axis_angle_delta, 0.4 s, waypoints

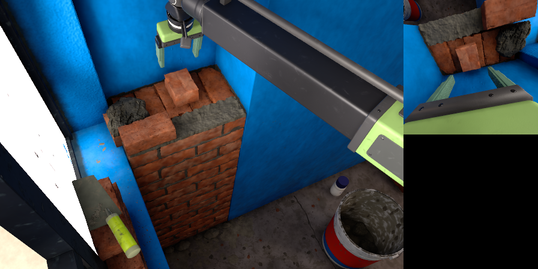R 931 288 213, 22 0 -98, 1 100 0, 94. Camera 219 539 944, 50 -23 -83, -41 -91 1

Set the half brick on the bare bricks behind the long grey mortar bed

position: 0.0 0.0 0.7; rotation: 0.09 1.00 0.03 0.2
